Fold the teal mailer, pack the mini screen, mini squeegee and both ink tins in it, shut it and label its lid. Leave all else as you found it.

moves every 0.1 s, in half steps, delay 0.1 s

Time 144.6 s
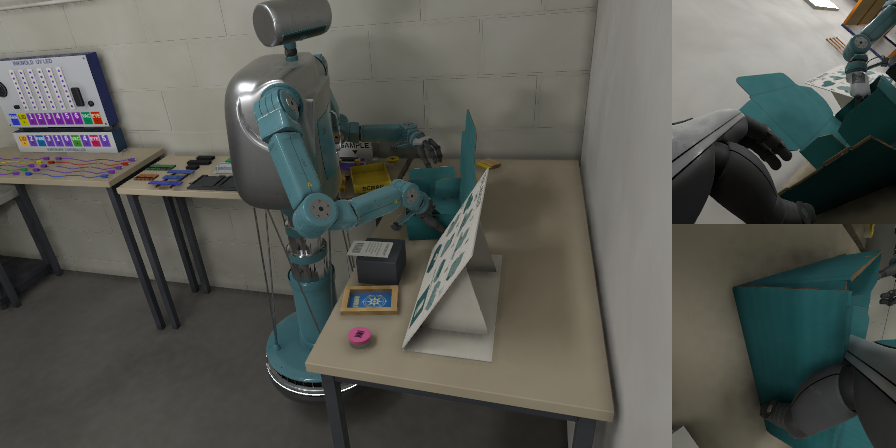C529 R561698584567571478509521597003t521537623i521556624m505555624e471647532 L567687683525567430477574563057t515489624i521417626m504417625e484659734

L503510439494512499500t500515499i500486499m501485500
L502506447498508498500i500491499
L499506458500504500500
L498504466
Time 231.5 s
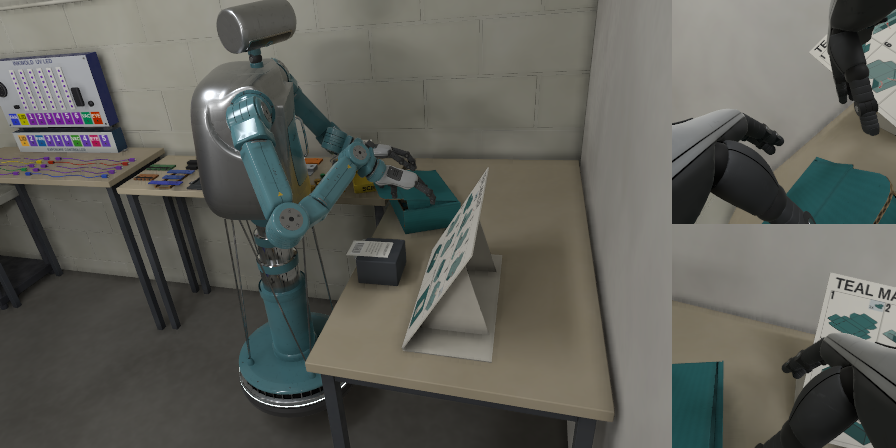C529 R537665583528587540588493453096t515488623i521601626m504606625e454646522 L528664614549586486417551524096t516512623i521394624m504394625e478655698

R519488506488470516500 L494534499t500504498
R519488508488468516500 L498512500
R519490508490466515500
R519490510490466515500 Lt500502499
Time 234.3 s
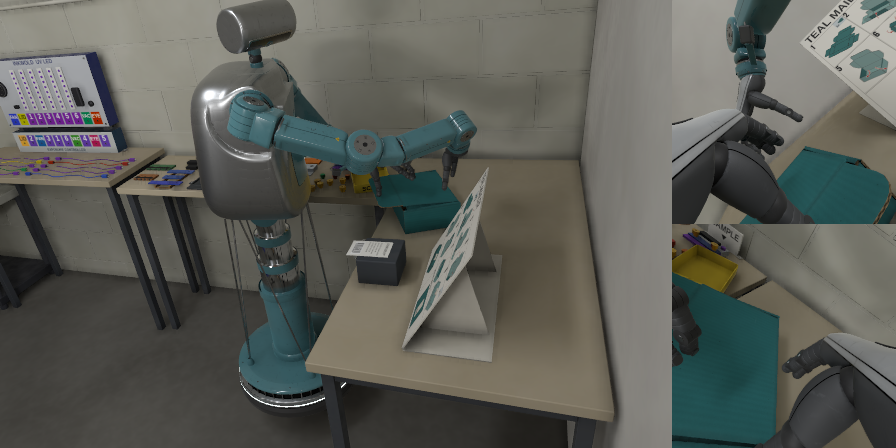C529 R566668610484599500527505596096t515488623i521601626m504606625e504621562 L527670614548587486417550524096t514517620i521394624m504394625e475657698

R516520530503474471500
R514522531500476470500
R514524531498478470500
R512524531498478468500
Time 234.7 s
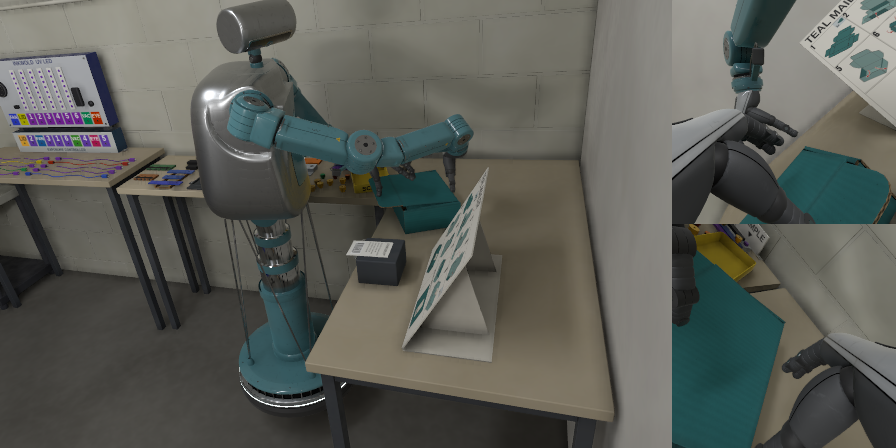C529 R570672616505600500509500600096t515488623i521601626m504606625e503622566 L527670614548587486417550524096t515516620i521394624m504394625e475657699

R501526528498480470500
R488526522499484474500
R487518512500490484500
hold
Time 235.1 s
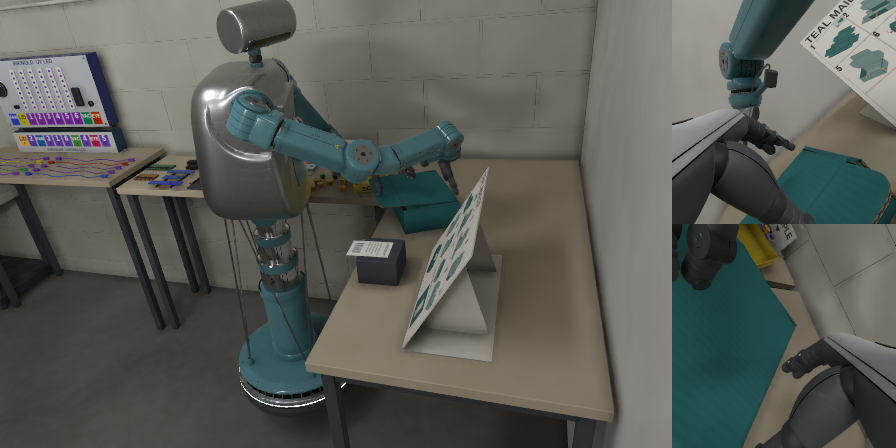C529 R570678622525597501495500600096t515488623i521602626m504606625e501628566 L527670614548587486417550524096t515516620i521394624m504394625e475657699

hold
hold
hold
hold
hold
Lt501500500
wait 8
Ri500504499
hold
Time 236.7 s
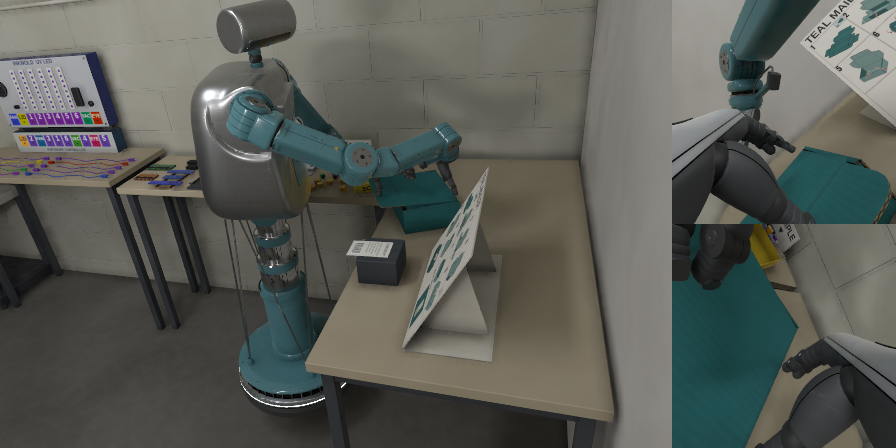C529 R570678622526597501495500600096t515488623i521602625m504606625e500630565 L527670614548587486417550524096t515516620i521394624m504394625e475657699

hold
hold
hold
hold
hold
Lt499500500
hold
hold
hold
hold
Lt501500500
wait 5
R500510500
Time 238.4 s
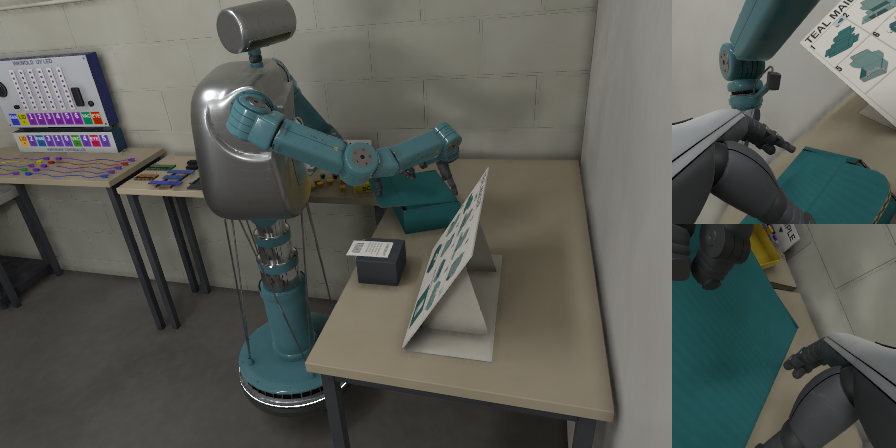C529 R570678622526597501495500600096t515488623i521606624m504606625e500630565 L527670614548587486417550524096t515516620i521394624m504394625e475657699

R498520500 L500504500
R498526502 L498520498
R498524502498498500500 L496538498500498500500
R498518500 L500546500e492506501
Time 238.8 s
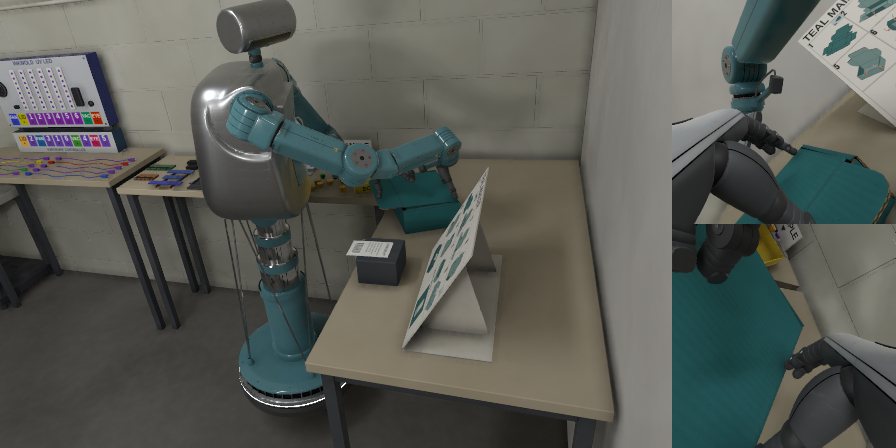C529 R570681622526597502495500600096t515488623i521606624m504606625e499631566 L527673614548587486417550524096t515516620i521394624m504394625e475658699

L508546499
L518546502
L525544503
Ri502499500 L533540506
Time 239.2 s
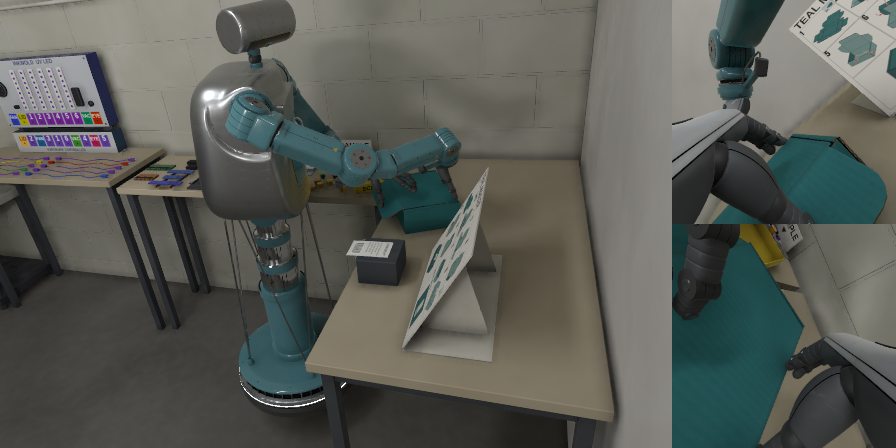C529 R570681622526597502494499600096t515488623i520606624m504606625e499631566 L528681614548587486416550523096t514516620i521394624m504394625e473659699

Rt501500500i503499501 L535536506t501500500
L513524505499498492500
L488514501496498486500
Rt502501500 L476512501496500482500t498496502e481510508
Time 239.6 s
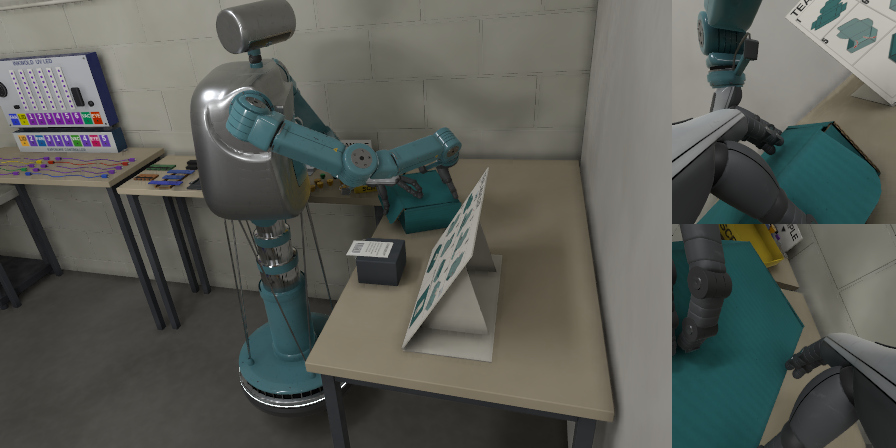C529 R570681622526597502494499600096t514487623i520607624m504606625e499631566 L531687614550586486417552522096t517520618i521394624m504394625e473659699

Rt503501500i504497501 L478514503496500482500t498496502
L490520503496500482500t497497501
Rt503502500 L500518504496500484500
Rt503503501 L511498505
